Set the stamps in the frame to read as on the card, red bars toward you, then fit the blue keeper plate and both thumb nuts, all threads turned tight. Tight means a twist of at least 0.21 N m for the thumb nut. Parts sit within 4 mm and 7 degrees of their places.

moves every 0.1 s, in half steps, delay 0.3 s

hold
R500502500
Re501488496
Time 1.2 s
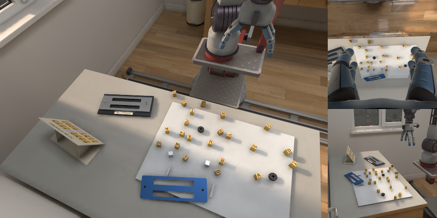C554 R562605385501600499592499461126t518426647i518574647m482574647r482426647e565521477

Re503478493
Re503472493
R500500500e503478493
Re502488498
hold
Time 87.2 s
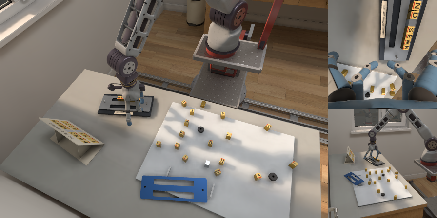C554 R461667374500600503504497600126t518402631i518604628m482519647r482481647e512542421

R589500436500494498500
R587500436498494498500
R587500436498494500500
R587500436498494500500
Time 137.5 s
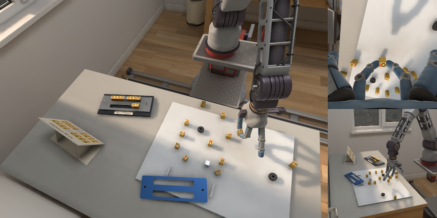C554 R564666340500600500496500400126t518402631i518604628m482515649r482486649e565536405

R403500527500572502500
R403498529500574502500
R401500529500574502500
R400500531500574502500
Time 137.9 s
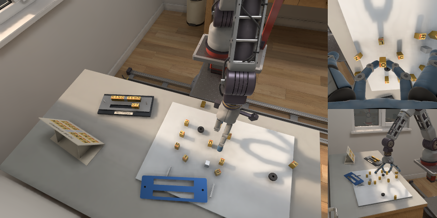C554 R542666346501600500440500420126t518402631i518604628m482515649r482486649e553534408

R400500531500574500500
R400498533500574500500
R398500534500574502500
R398500536500574502500
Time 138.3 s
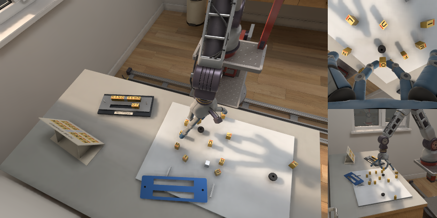C554 R521666352501600499407501463126t518402631i518604628m482515649r482486649e543534412

R398500538500574502500
R399500540502572502500
R399500542502572502500
R399500542500574502500
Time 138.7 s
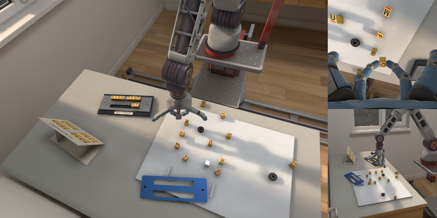C554 R502666358501600499400501510126t518402631i518604628m482515649r482486649e535535414

R399500544500574502500
R401500543500574500500
R404500545500574500500
R404500547500574502500
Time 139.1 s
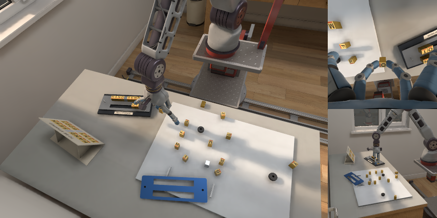C554 R480666367500600499420501559126t518402631i518604628m482515649r482486649e525537418

R404500547500574502500
R408500546500572502500
R414502545500568502500
R431514537502556502500
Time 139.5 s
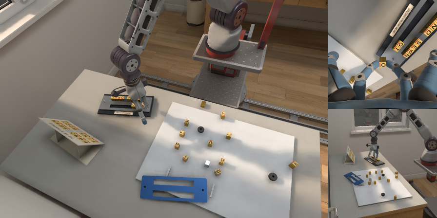C554 R460666376500600499462501592126t518402631i518604628m482515649r482486649e514540422

R451524526502540502500
R475530512500520502500
R493526505
R500514500500500500500
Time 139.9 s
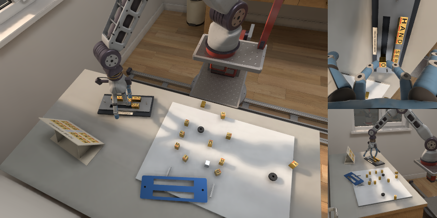C554 R443668385500600499506501600126t518402631i518604628m482515649r482486649e504545426

hold
R500500500
hold
hold
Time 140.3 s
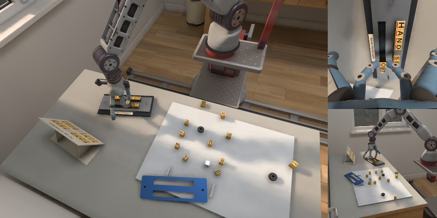C554 R441672386499600499512501599126t518402631i518604628m482515649r482486649e501548425

hold
R502502500
R504506499498502500500
R504510499496502501500
R502508500
R502508500
R502508500
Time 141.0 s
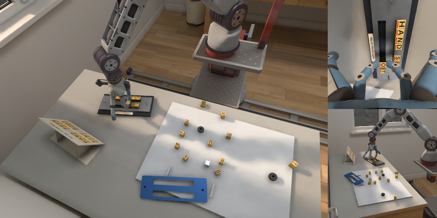C554 R442673385499600498512502599126t518402631i518604628m482515649r482486649e501548425

R500510500
R500510500
R502510500
R506506499
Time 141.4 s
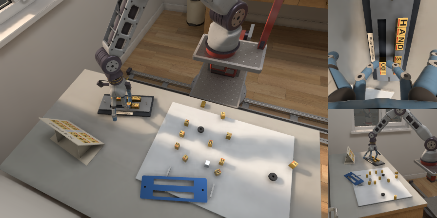C554 R442675385499600498512503599126t518402631i518604628m482515649r482486649e500549425

R506502499
R504500499
hold
hold
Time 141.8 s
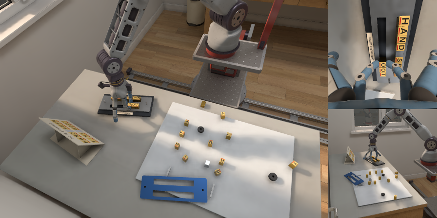C554 R443677385499600498512503599126t518402631i518604628m482515649r482486649e500549425

Rm500502500r500495500
Rm500504500r500492500
Rm500505500r500490500
Rm500505500r500495500
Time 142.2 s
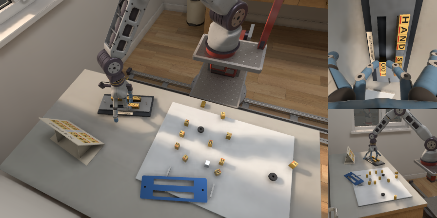C554 R443677385499600498512503599126t518402631i518604628m482515649r482485649e500549425

Rm500502500r500501500
Rm500500501r500505500
Rm500498501
Rm500497501
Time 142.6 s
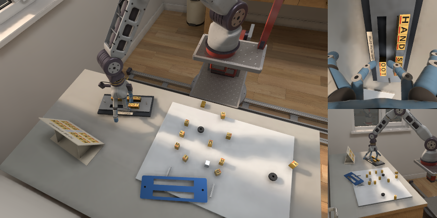C554 R443677385499600498512503599126t518402631i518604628m482518649r482478649e500549425

Rm500496501
Rm500499499r500500499
Rm500501498
Rm500506498
Rm500503498
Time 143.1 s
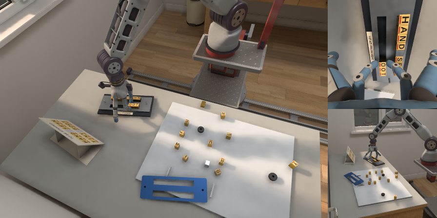C554 R443677385499600498512503599126t518402631i518604628m482516650r482482649e500549425

R500492500m500501499
R500480500
R507464493500496500500
R519450481500488500500r500499499
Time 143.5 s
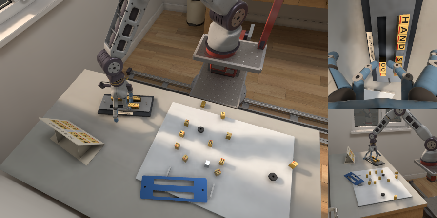C554 R443677385499600498512503599126t518402631i518604628m482518647r482482648e500549425

R537454462500476500500m500501499
R556474443502464500500r500499499
R568494429502456500500
R572500426500452500500
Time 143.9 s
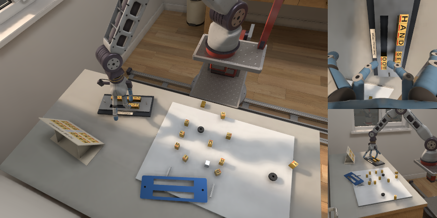C554 R445670384499600497509503600126t518402631i518604628m482518647r482482648e504546426

R572500426500452498500
R574500426500454498500
R576500428500454498500
R576500428500452500500
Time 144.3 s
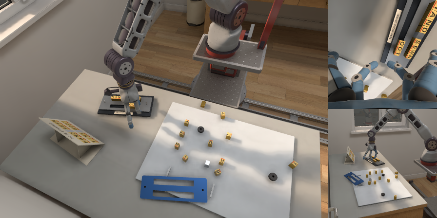C554 R460667369499600498475502597126t518402631i518604628m482519646r482481647e513543418

R574500428500452500500
R574500428500454500500
R576500428500454498500
R578500428500454498500
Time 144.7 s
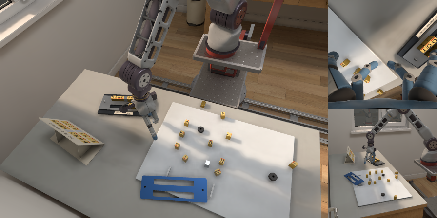C554 R474667355500600499447501585126t518402631i518604628m482519646r482481647e519543412

R576500430500454500500
R579500431500452500500
R578502429500452500500
R578502429500454498500
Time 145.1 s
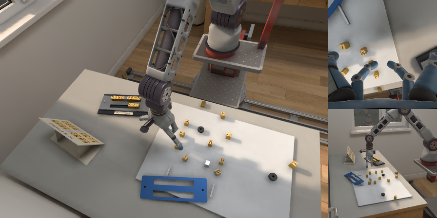C554 R490667340501600499422501562126t518402631i518604628m482519646r482481647e527545404

R579500431500454498500
R579500433500454500500
R579500433500452500500
R579500431500452500500
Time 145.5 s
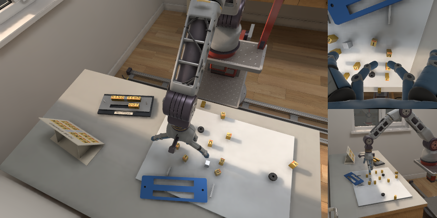C554 R509667324501600500404501528126t518402631i518604628m482519646r482481647e537550394

R577500434500454500500
R576502438498456500500
R565510446498462498500
R551522460500470498500
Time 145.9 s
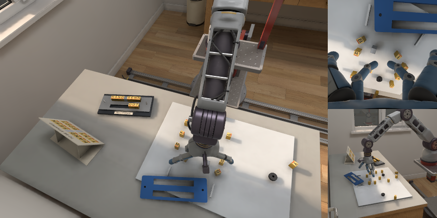C554 R526667310500600501400500493126t518402631i518604628m482519646r482481647e546555387

R531528475500482500500
R513528490
R502520498
hold
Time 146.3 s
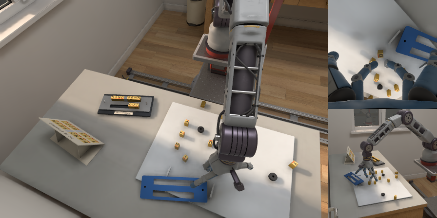C554 R538669301500600500405500470126t518402631i518604628m482519646r482481647e550560382

hold
hold
hold
hold
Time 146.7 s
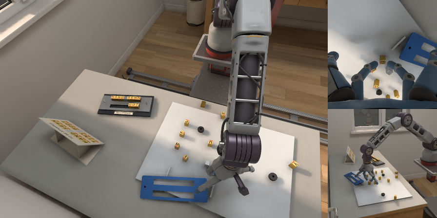C554 R539673300500600500405500467126t518402631i518604628m482519646r482481647e551563380

R498506502
R499512504500498500500
R499516504
R499518504
R498518502
R500514502
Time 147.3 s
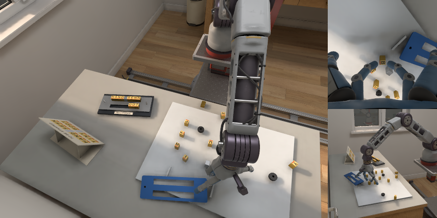C554 R539675300500600500406500467126t518402631i518604628m482519646r482481647e551563380

R500508500
hold
hold
hold
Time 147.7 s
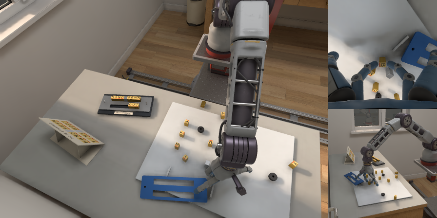C554 R539678301500600500406500467126t518402631i518604628m482519646r482481647e551564379

Rm500492501r500509500
hold
Rm500491500r500510499
Rm500489498r500511498
Rm500488497r500512497
hold
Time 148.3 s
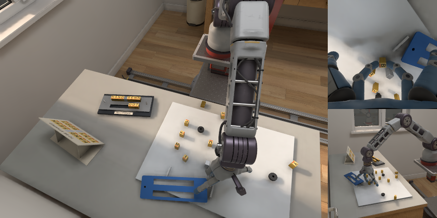C554 R539678300500600500406500467126t518402631i518604628m482516648r482485648e551564379

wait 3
R500488500
R498472502500502500500
R487448510500508500500
R473438520500516500500
R449454538500528500500
